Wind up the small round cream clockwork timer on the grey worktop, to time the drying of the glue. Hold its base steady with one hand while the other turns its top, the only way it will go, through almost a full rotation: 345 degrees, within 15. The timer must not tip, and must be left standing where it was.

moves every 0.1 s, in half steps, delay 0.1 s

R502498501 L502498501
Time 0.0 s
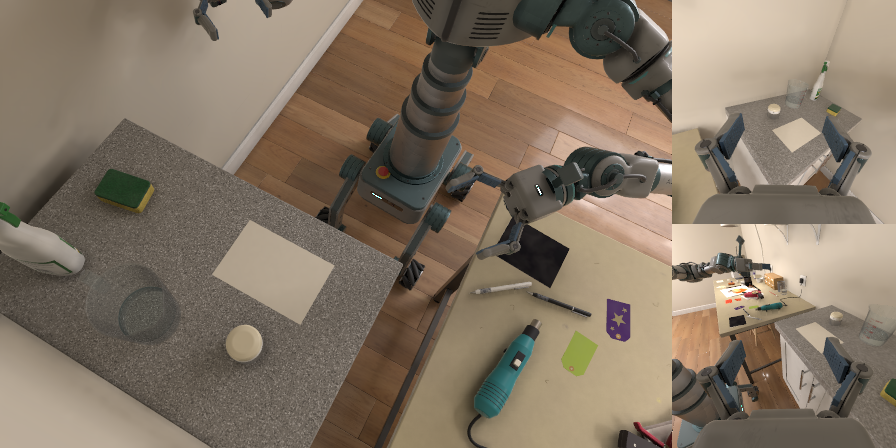C567 R471651411555514418417499444096e476702498 L558650316407508464463485592096e686661348

B505500501
B516501503
B531502506
B544503508
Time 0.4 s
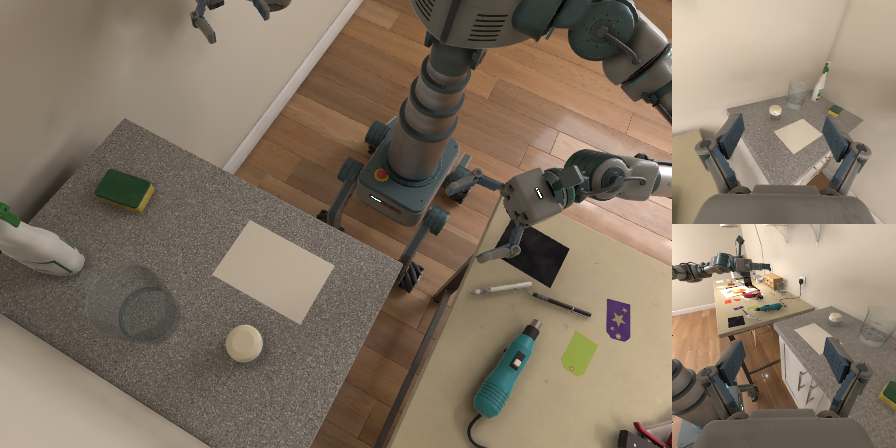C567 R469651408556514418417498444096e475702495 L557649313407507464463486592096e685661346

B552504510
L501498498 B555505511
B553504510
B545503508
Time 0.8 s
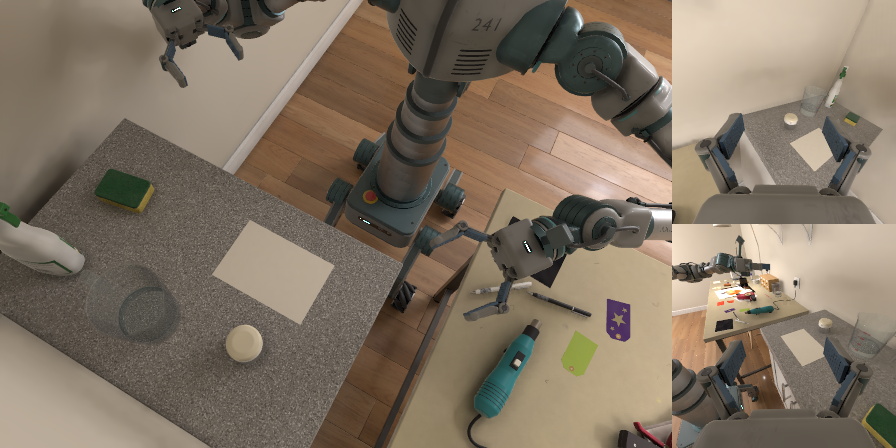C567 R459651383558514420419499441096e463702473 L550650291408508461460485590096e678661330

B532502506
B517501504
R505494511
hold
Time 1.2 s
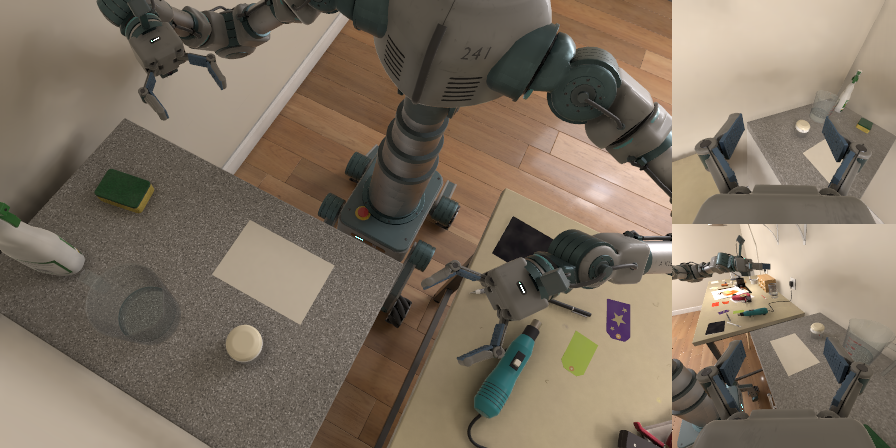C567 R455651370560514421420499440096e456702457 L547650279409508459459485590096e674660319

hold
hold
L500500497
hold
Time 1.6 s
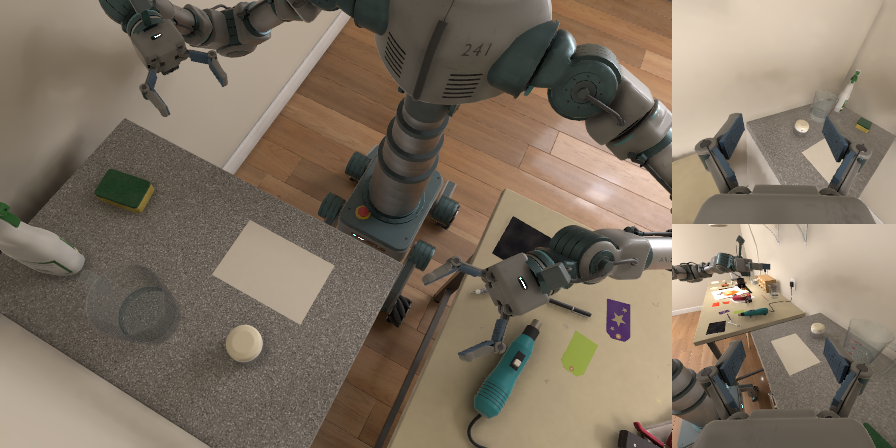C567 R455651371560514421420499440096e456702458 L547650281409508459459485590096e674661319

hold
hold
hold
R503498492502500504500 L496502502
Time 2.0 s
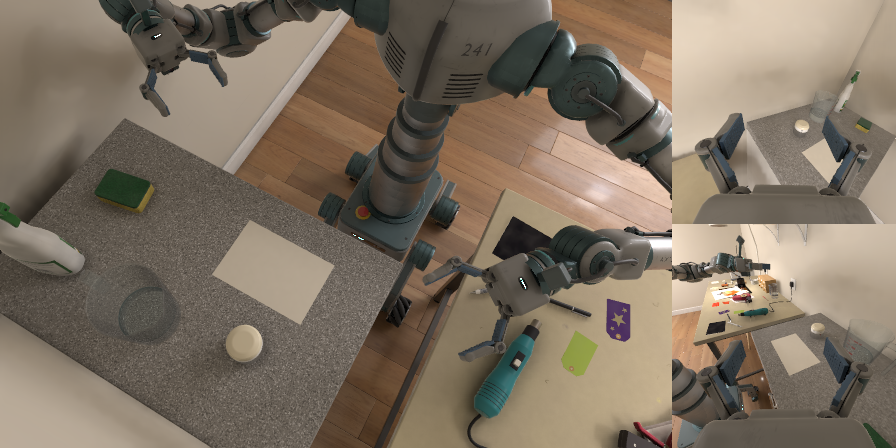C567 R455651371560514421420499440096e456702458 L547650281409508459459485590096e674661319

R508498481504502508500 L491508506500502497500
R513498465508504513500 L481520506498504496500
R518500447512504518500 L471532506499504494500
R525502424517504524500 L460544508497506493500
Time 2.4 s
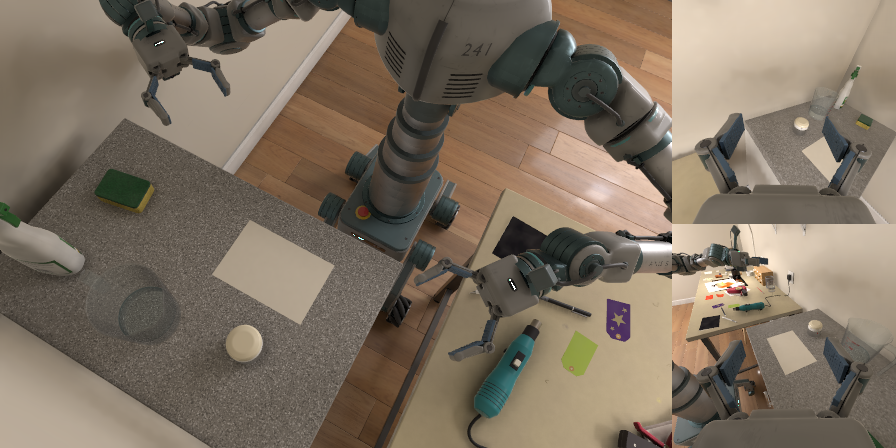C567 R457651365557522421420496441096e452699457 L544653281408509461460487591096e671663318

R529504408521506529500 L450554511499508492500
R531506404521506532500e425408444 L446558511499508492500
R528506405523508533500e439424413 L447556512497510490500
R528508402524508535500e465458362 L446558511498510489500
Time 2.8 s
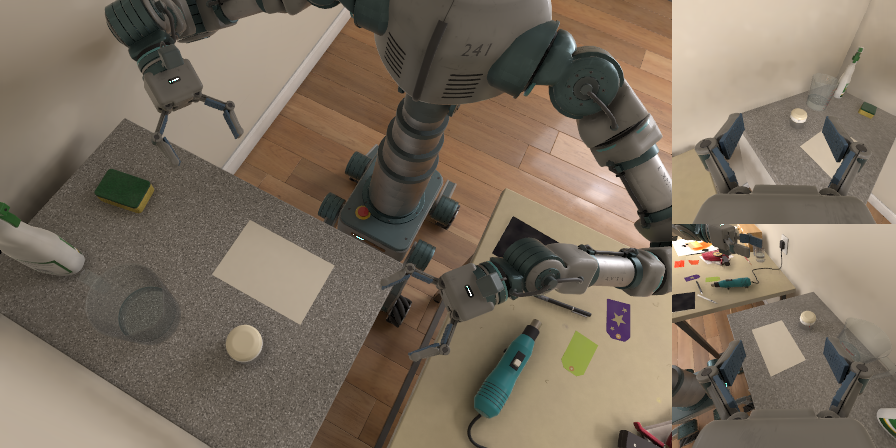C567 R463653345547546425419488442096e437683448 L532666283407515466464490593096e662673313

R533510391525506537500e487470329 L441564510498510489500
R536516381528504540484e503458320 L435572508498510489490
R536522381530504541500e521450329 L434570507498512489500
R534528387531502539500 L433568508498512489500
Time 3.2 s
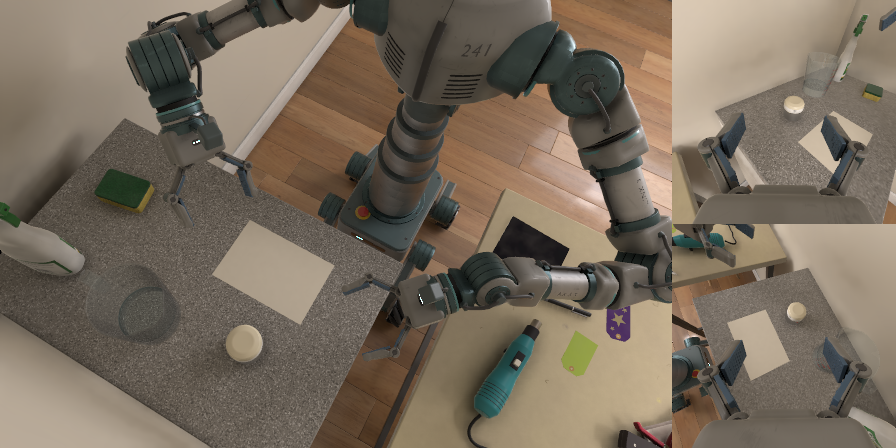C567 R469658320528572436422478441090e433673415 L518681285406522473471495596088e649681309

R531536392532502538500 L435566508498510489500
R527546404529502535500 L439562506497510490500e439498476
R522552420526502533500 L444554502497510490500e445482471
R513552443521500525500 L454542499499508492500e451480472
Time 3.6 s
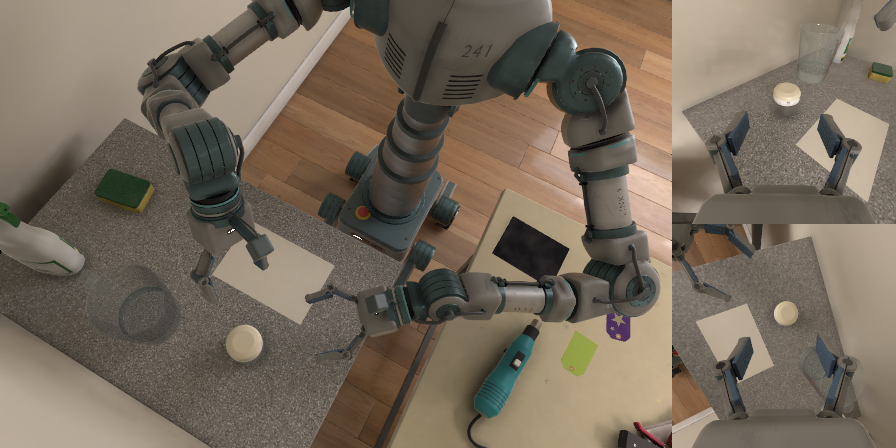C567 R475667297506589456428473436080e442663385 L504696286406528481479498598086e636684305

R507548463518500520500 L464532499499506494500e459482478
R502538480512500514500 L474522499498504496500e470482484
R501524491507500510500 L483512500e476482488
R500514500504500505500 L492506501500502497500e486488492
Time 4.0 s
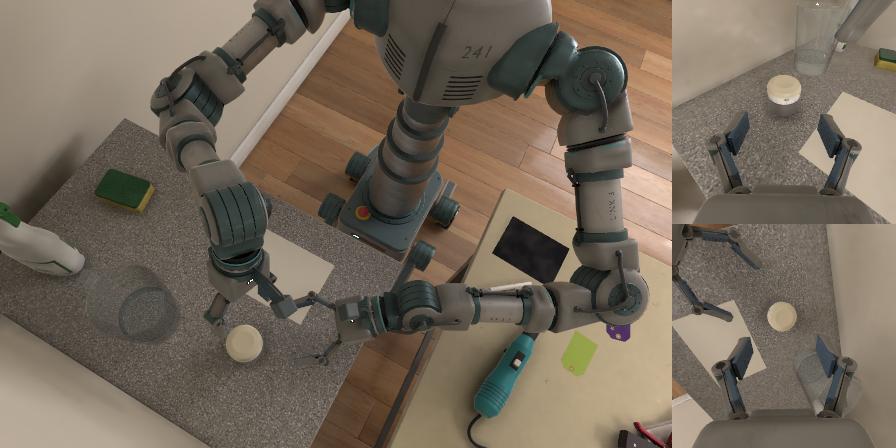C567 R476677289494594467432472432080e450660374 L496703285407532484484500599086e627680301

L498500503e492494494
R500498503 Le495496497
hold
hold
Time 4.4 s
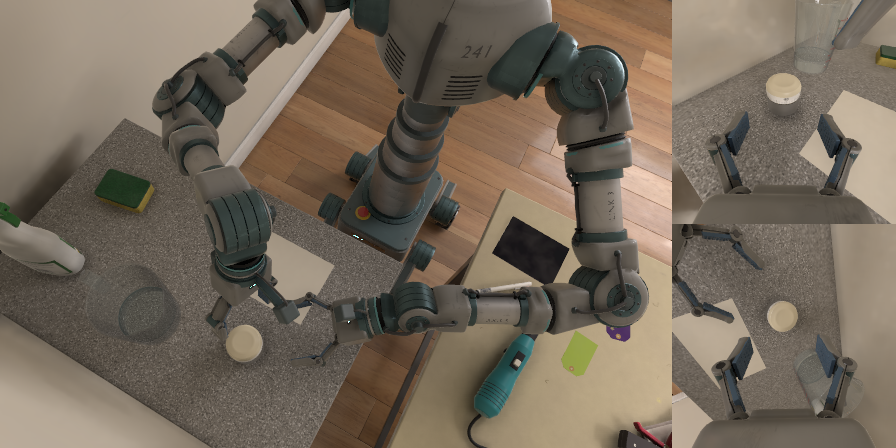C567 R476679289493595469433472432080e451660373 L496704285407533485484500599086e626679300

hold
hold
R499496504 L499494504
R501494506 L501494506
hold
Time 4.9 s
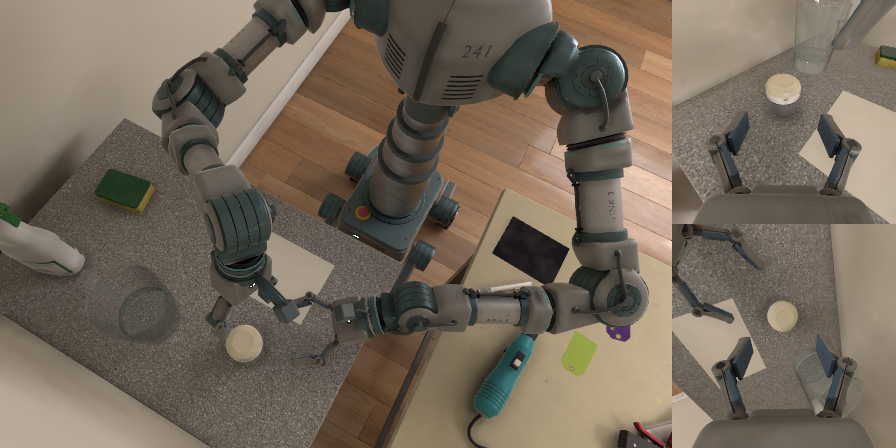C567 R476679289493595468433472432080e451660374 L496703285407533485484500599086e626679300

hold
hold
R498504496506500499500 L492502501
R495514489512500496500 L484508501
R491530481521500495500 L472514497
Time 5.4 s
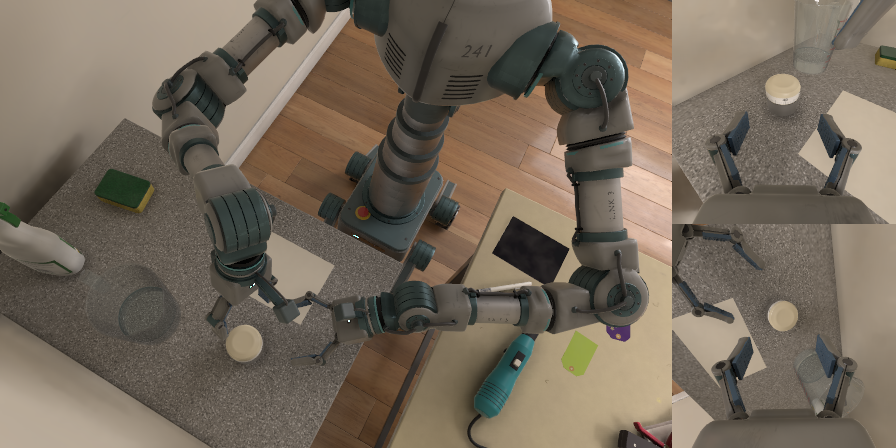C567 R476679289493595470432473431080e452660373 L495704285407533485484500599086e625679300

R490542476528500495500 L463522493500498500500
R490552476528500495500 L454524492
R493556483523500495500 L453524494
R496554492518500496500 L456520496
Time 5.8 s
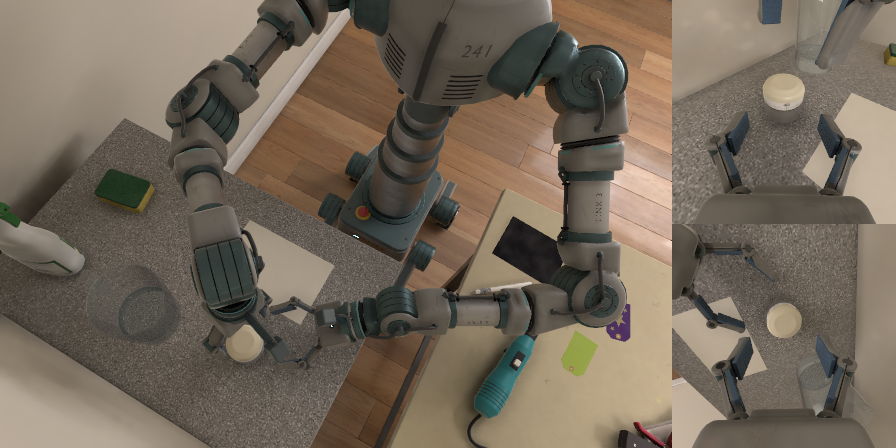C567 R474688284497599489432490428080e460657365 L487709284407533485484500599086e617682300

R497548498514500498500 L461516497
R499540502 L470512498e462496498
R500528503502500501500 L478508499e470492498
R500518503500500500500 L486504500e477494498
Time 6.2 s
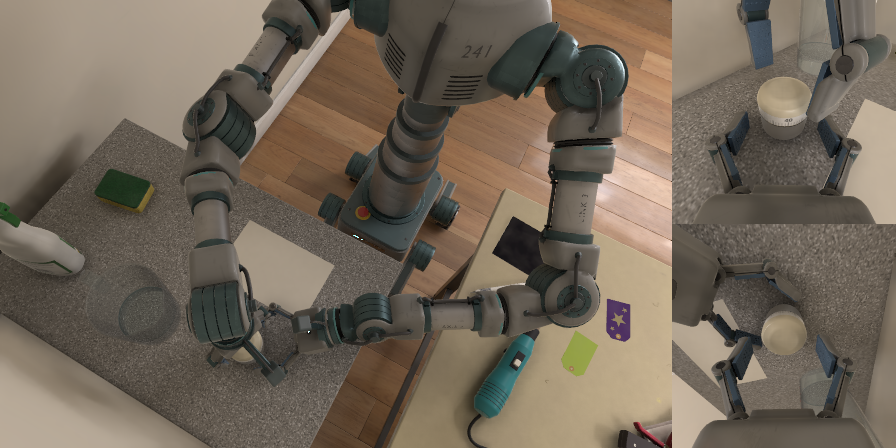C567 R474700282500600500432500427080e466658361 L479713282407533485484500599086e608682300

R500510503 L490500500e484496498
Le490498500
hold
hold
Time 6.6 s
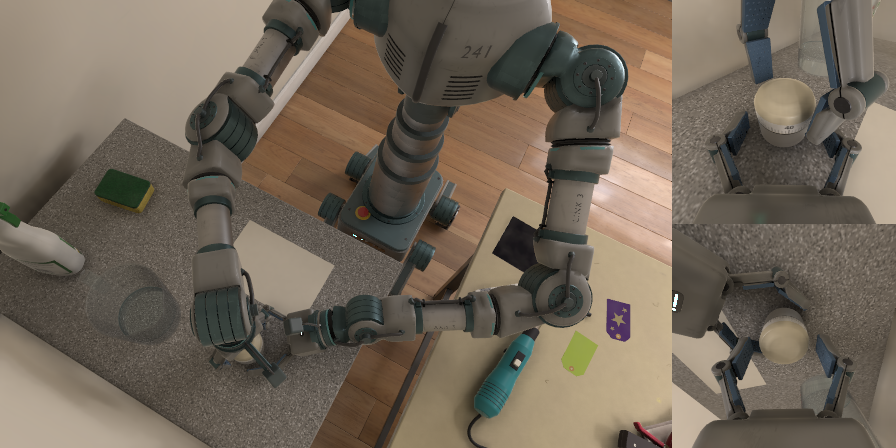C567 R474703282500600500432500427080e466660362 L476714282407533484484500599086e605682300

L500498503502500501467
hold
hold
hold
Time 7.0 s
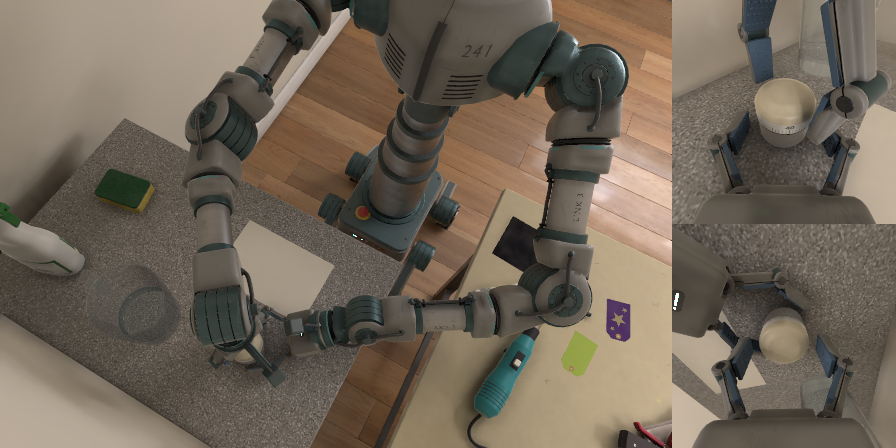C567 R474703282500600500432500427080e466659362 L476714282407532485484499599079e605682301

hold
hold
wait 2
R502498504500500500491
R503498502500500500473
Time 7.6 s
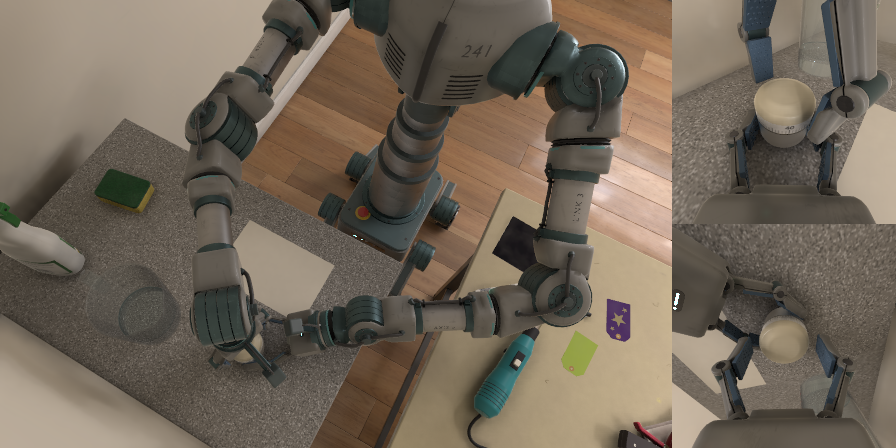C567 R474703282500600500432500427080e466659362 L476714282407532485484499599061e605682301

hold
R500496503
hold
R499496504500506500500 L500496503
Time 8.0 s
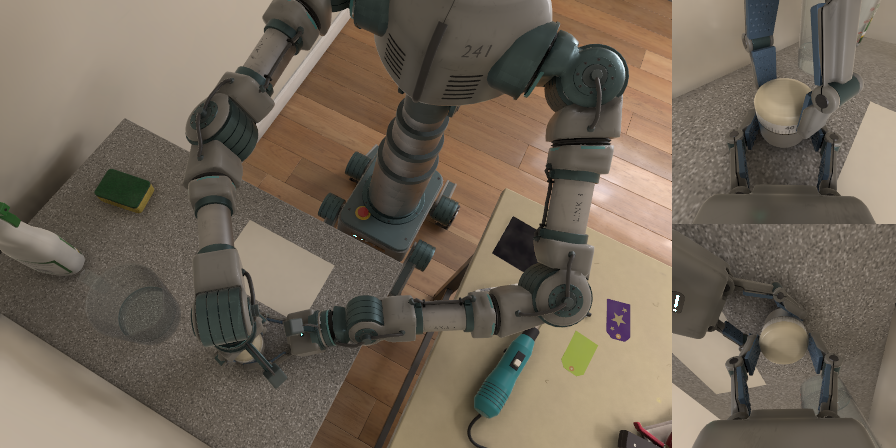C567 R474703282500600500432500427061e466659361 L476714282407532485484499599061e605682301

R499496504500532500500
R500496503500562500500
R500496503500586500500e515510496
R500496503500602500500
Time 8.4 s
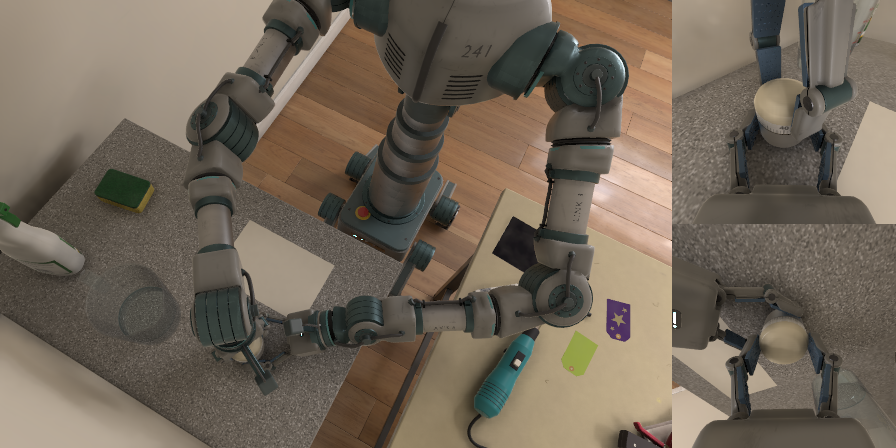C567 R474703282500600500416500445061e467660361 L476714282407532485484499599061e605682300

R500498503497608500500
R500496503497610500500
R499496504499610502500
R500496503499608502500
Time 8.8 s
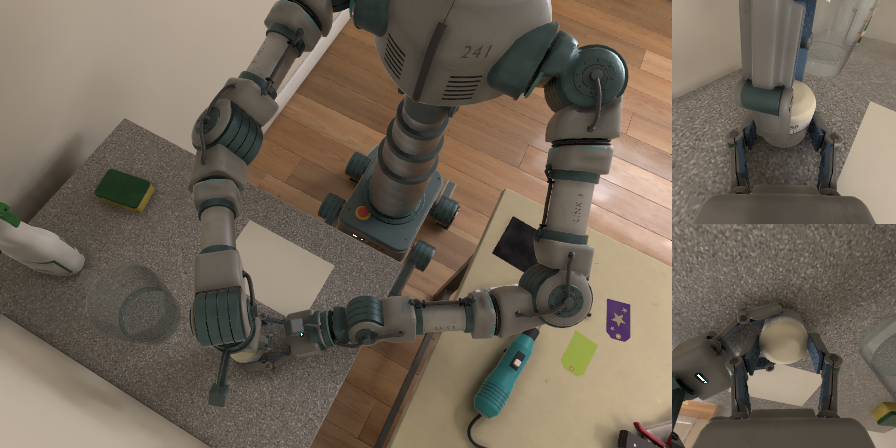C567 R474703282500600500401500511061e468662361 L476714282407532485484500599061e605682300

R500496503499610502500e518512496
R500496503499610502500
R500496503499608502500e508500499
R500496503499610502500
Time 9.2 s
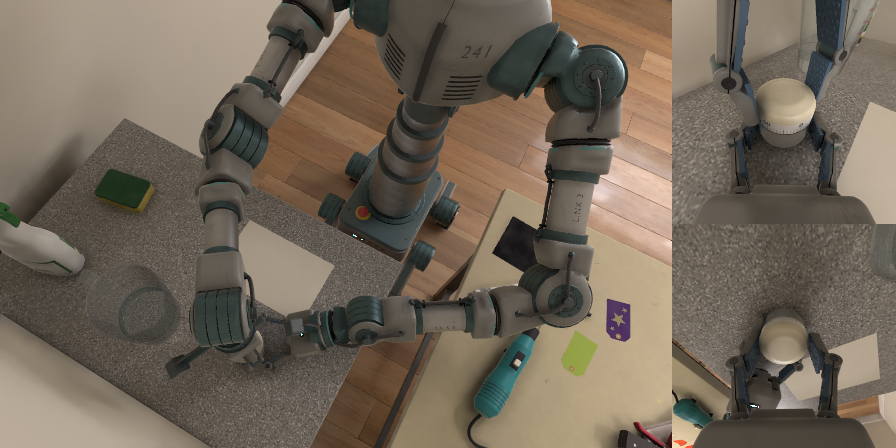C567 R474703282500600501449500586061e471665360 L476714282406532485484499599061e605682300

R499496504499610502500e504496498
R501496506499606502500
R500496503499596502500
R500496503499578502500
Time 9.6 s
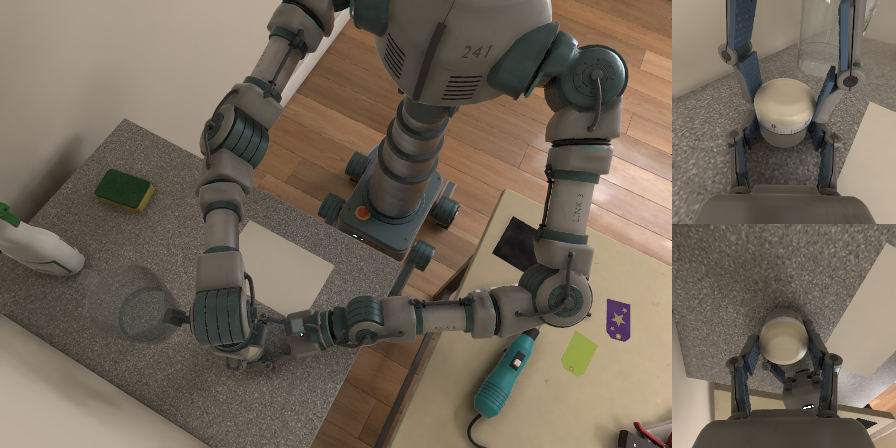C567 R474703282500600500527499596061e471665361 L476714282406532485484499599061e605682300

R500496503499544502500
hold
hold
R500496503499502502510
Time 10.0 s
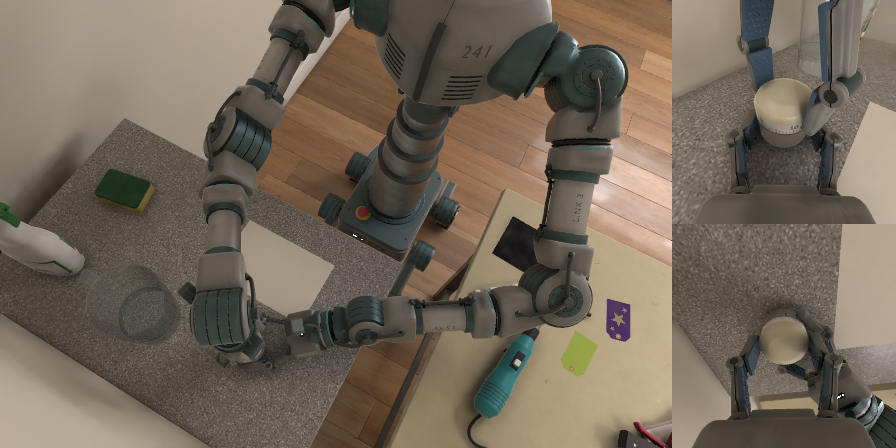C567 R474703282500600501559499581061e472666360 L476714282406532485484499599061e605682300

hold
hold
hold
hold
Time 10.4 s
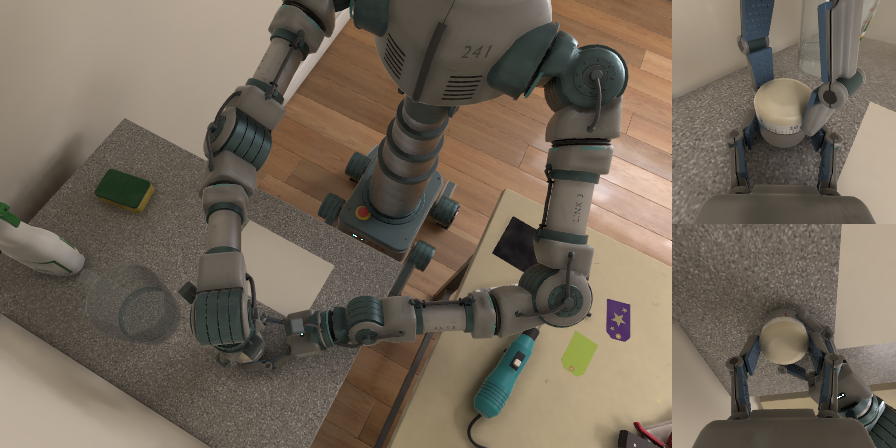C567 R474703282500600500560500580061e472666360 L476714282406532485484500599061e605682300

hold
hold
hold
R499496504500494500500
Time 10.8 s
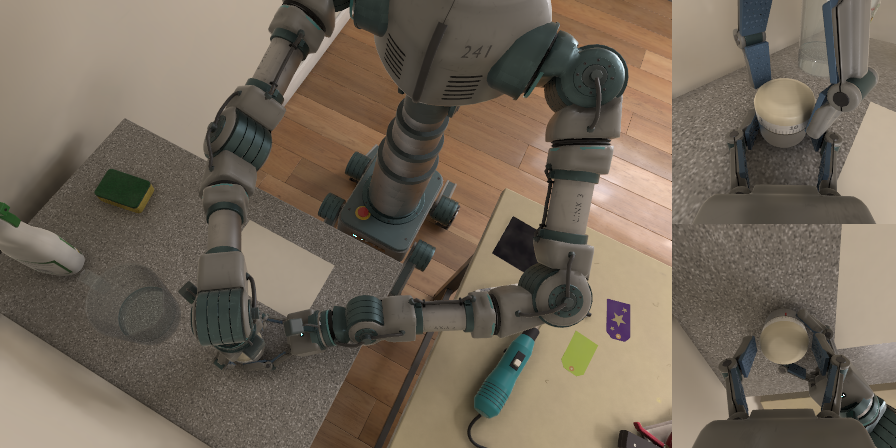C567 R474703282500600500560500580071e472666360 L476714282407532485483499599061e605682300

R499496504500468500500
R500496503498440499500
R500496503500416500500
R500496503500398500500
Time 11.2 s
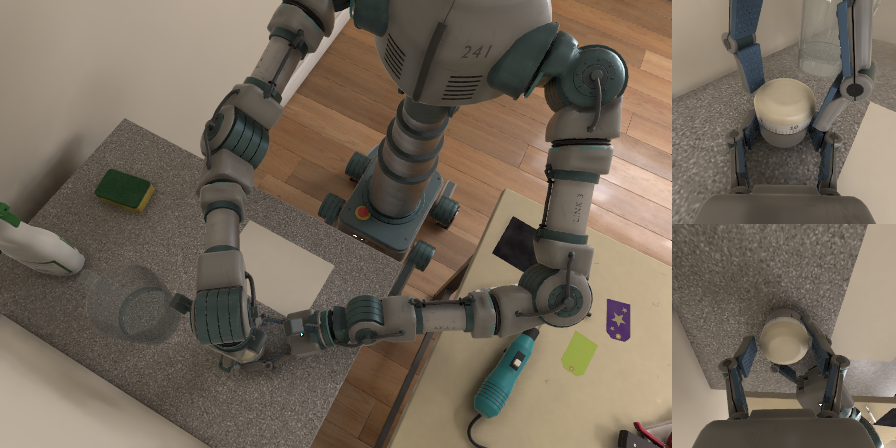C567 R474703282500600500532500595071e471666361 L476714282407532485484499599061e605682300

R500496503500392500500
R499496504500392500500
R499496504502392501500
R502498504502392501500
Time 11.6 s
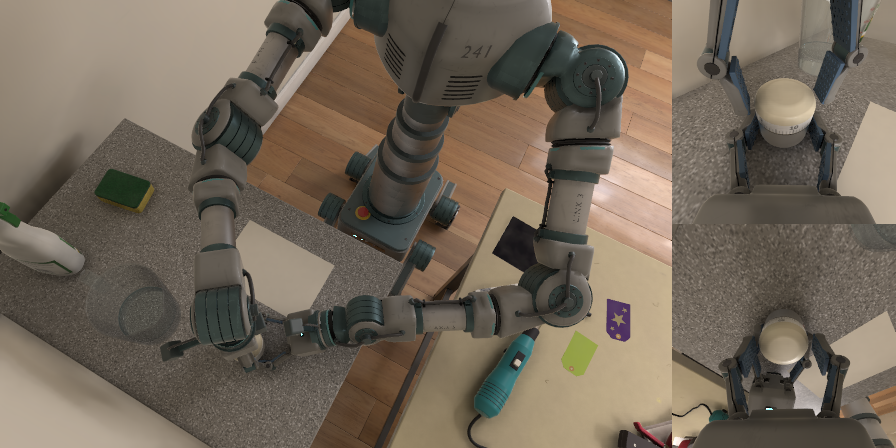C567 R474703282500600499453500588071e468663361 L476714282407532485484499599061e605682300

R500496503503392500500
R500496503501390498500
R500496503501392498500
R499496504500392500500
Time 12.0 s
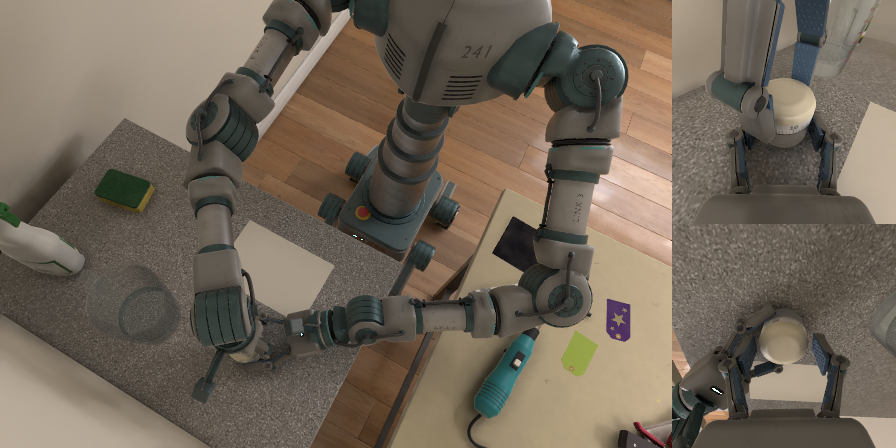C567 R474703282500600500403500526071e466660361 L476714282407532485484499599061e605682300

R500496503500390500500e504496498
R502498504500394500500
R502498504500408500500
R500496503500426500500
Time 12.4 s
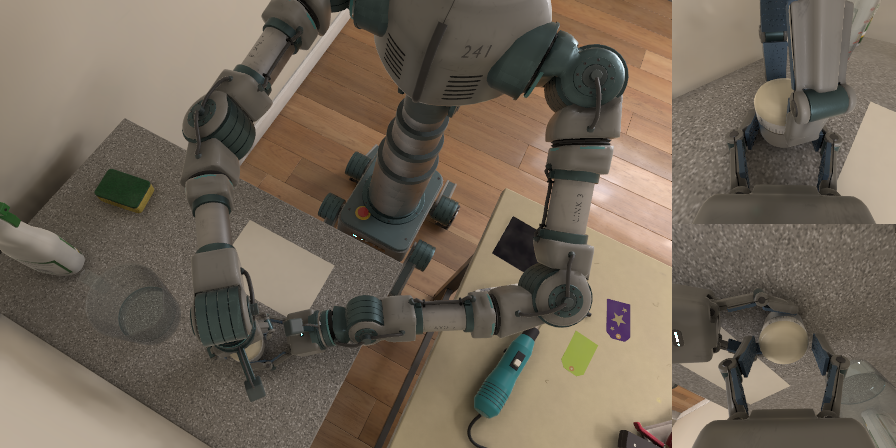C567 R474703282500600499414499448071e465658362 L476714282407532485484499599061e605682300

R500496503500458500500
R499496504500486500500
hold
R500496503500500500482
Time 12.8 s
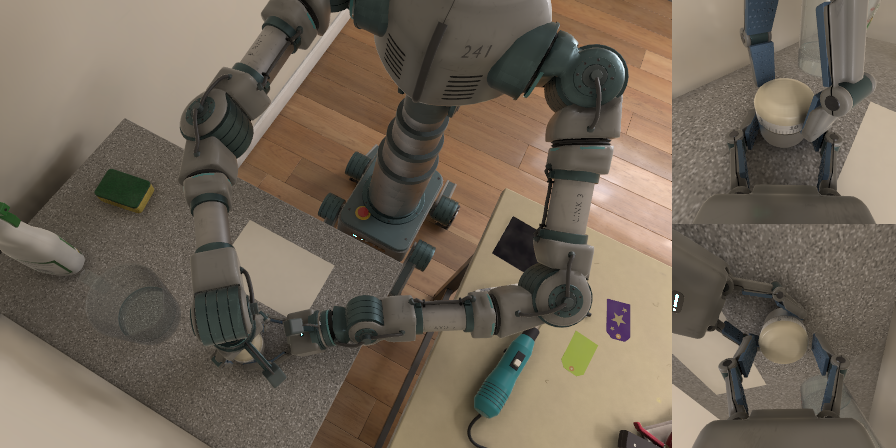C567 R474703282500600499431499427071e465657362 L476714282407532485484499599061e605682300

hold
hold
hold
R500498503500506500500
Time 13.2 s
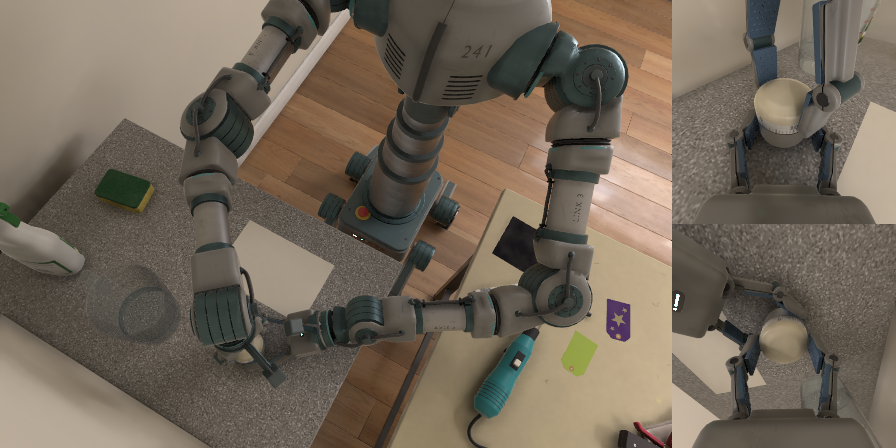C567 R474703282500600500431500427061e465657362 L476714282407532485484499599061e605682300

R500498503500532500500
R500498503500560500490
R500498503500586500500
R500496503497602500500
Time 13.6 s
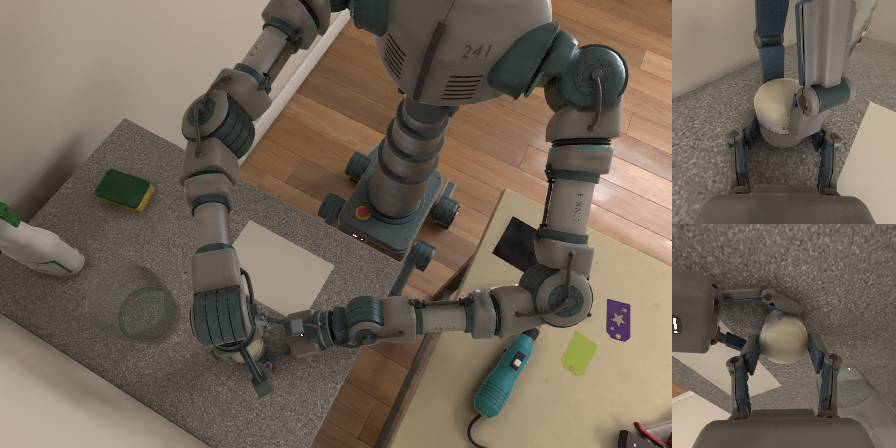C567 R474703282500600500412500452060e465657361 L476714282407532485484499599061e605682300

R500496503497608500500
R500496503497610500500
R500496503497610500500e515514493
R500496503497610500500
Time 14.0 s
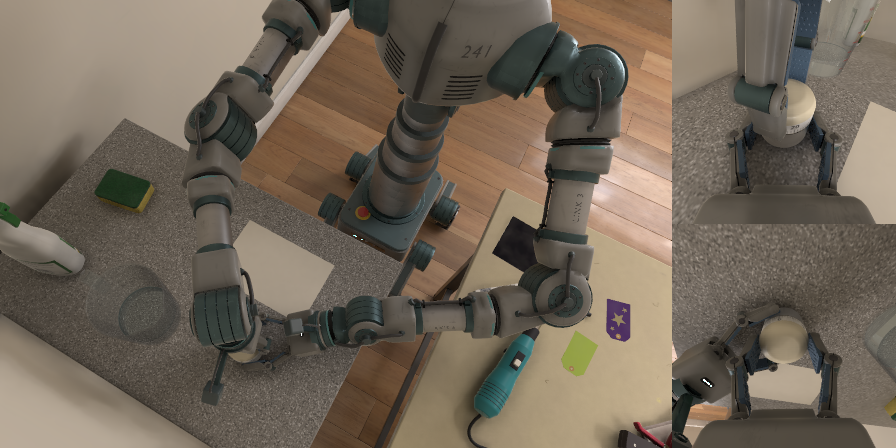C567 R474703282500600500405500530060e466659361 L476714282407532485484500599061e605682300

R500498503497610500500
R499498502497610500500
R499496502499610502500
R499496502499610502500
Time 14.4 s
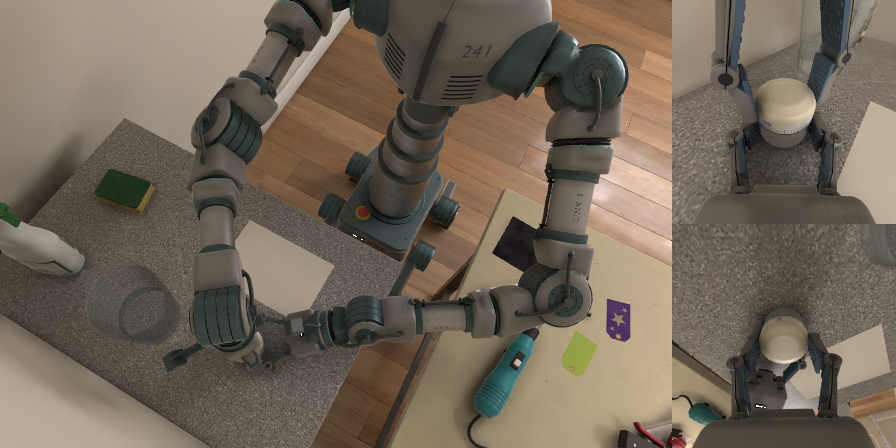C567 R474703282501600500458500591060e468662361 L476714282407532485484500599061e605682300

R500496503499610502500
R499496504498608503500
R499496504498594503500e515514496
R499496502497576500500
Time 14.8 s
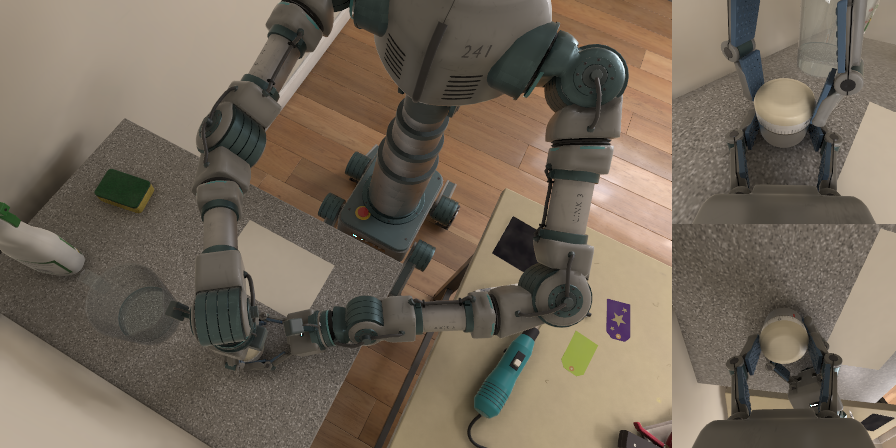C567 R474703282500600500536500593060e469664361 L476714282406532485484500599061e605682300

R499496502499544502500
R499496502499516502500
hold
hold
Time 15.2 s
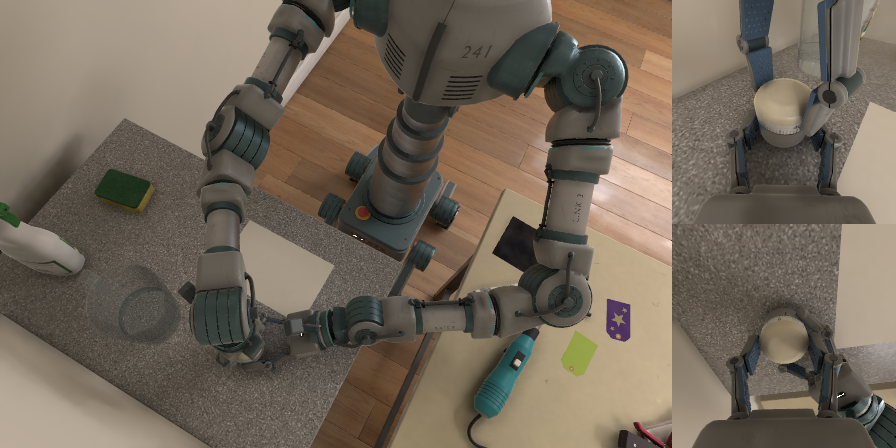C567 R474703282500600500560500580060e471666361 L476714282406532485484500599061e605682300

hold
R499496504499500502516 L502496504498498499525
hold
hold
L502496501500500500500
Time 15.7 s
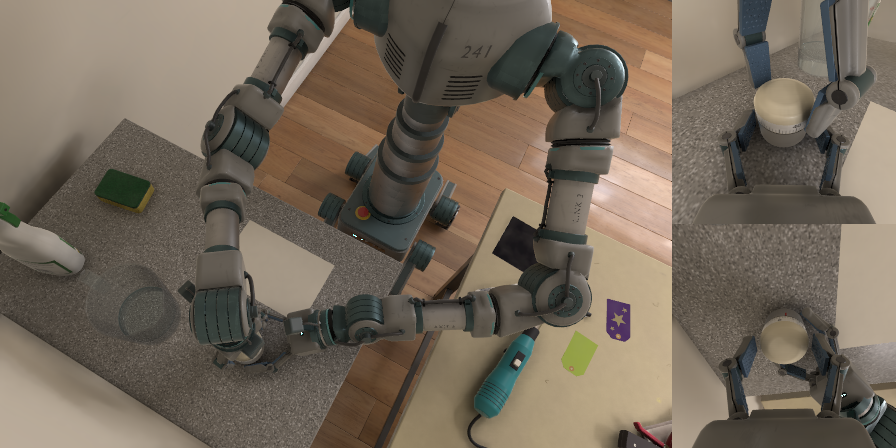C567 R474703282500600500560500580077e471666361 L476714282407532484483500599079e605683301

hold
hold
R500490503 L505494503
R500478503 L515490506
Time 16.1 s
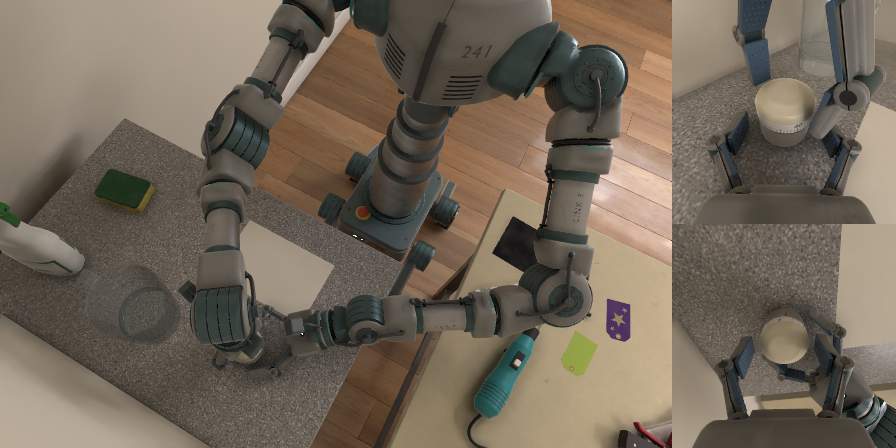C567 R474703282500600500560500580076e471666361 L476714282407532484483500599086e605682301

R502458504e492470497 L535482510
R504436508497500500500e483462500 L555470512
R502420514489500502500e466462510 L567460513
R503416520480500503500e448464524 L570456515
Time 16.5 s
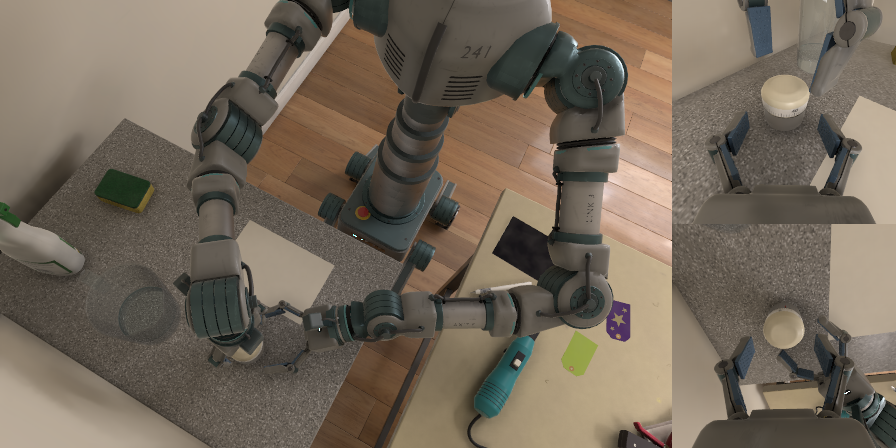C567 R474692282499600498560502580076e468661361 L486709283407532484483500599086e614682300

R504420525474500506500e445478532 L570454515
R508428530472500505500 L561454514
R506442529475498504519 L548458512500500500510
R504464522482500504500 L530472509
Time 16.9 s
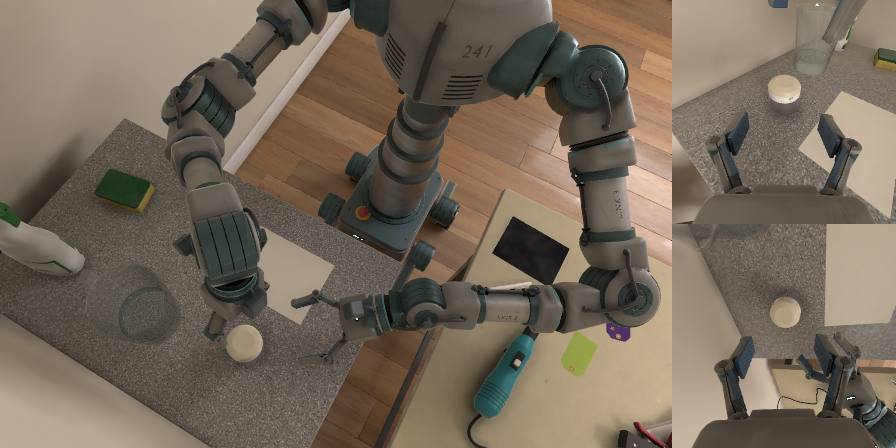C567 R475676288494597478560521578076e457657368 L500700286407532484483500599086e629677299

R502480514489500502500 L517484504
L505492503
hold
hold
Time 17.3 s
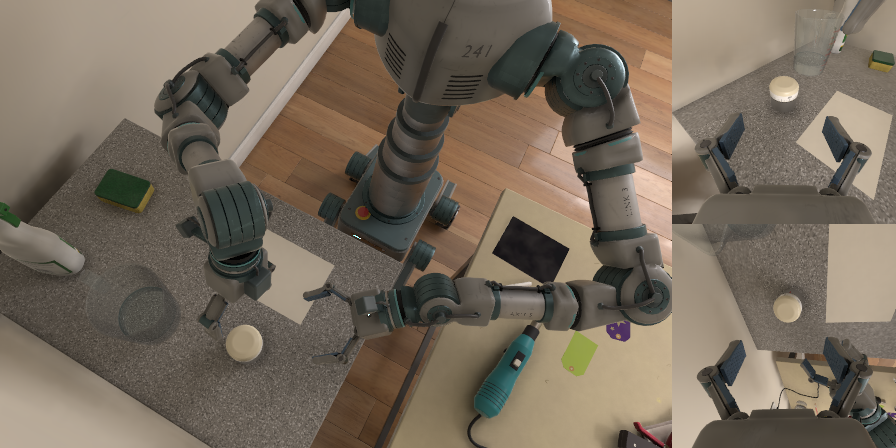C567 R476673290493596471559527576095e453658371 L503697286407532484483500599096e633674299

hold
L500496503
hold
hold
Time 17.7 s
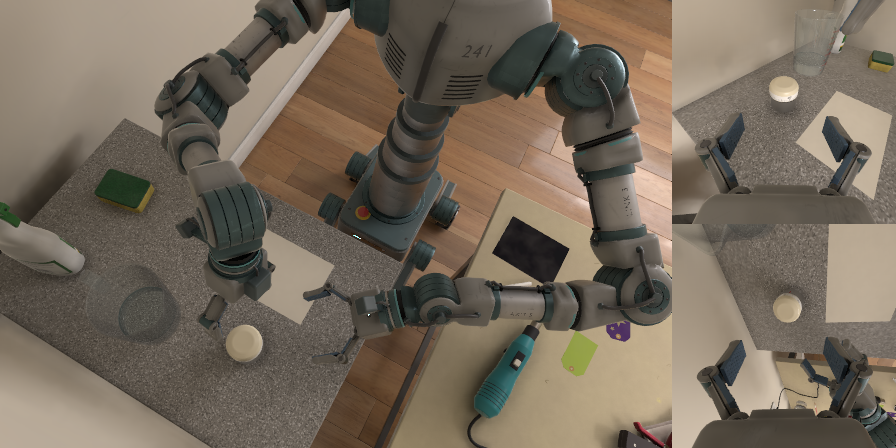C567 R476673290493596472559527576095e453658371 L503697286407532484483500599096e633674299

hold
hold
hold
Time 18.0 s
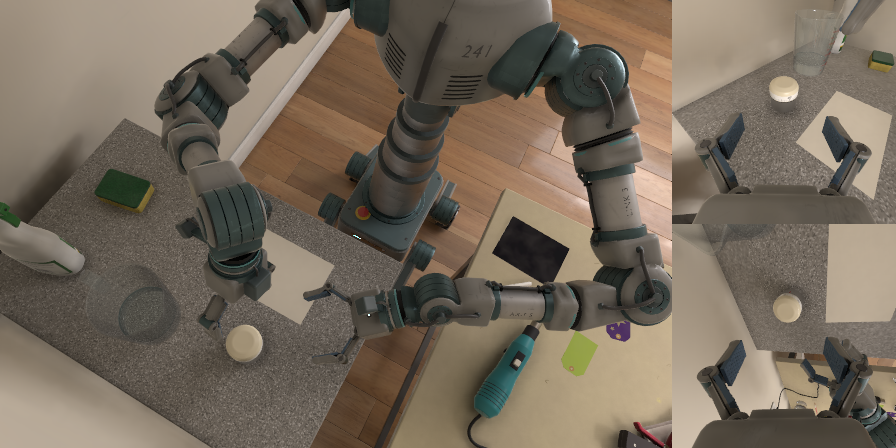C567 R476673290493596472559527576095e453658371 L503697286407532484483500599096e634674299

hold
hold
hold
hold
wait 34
done
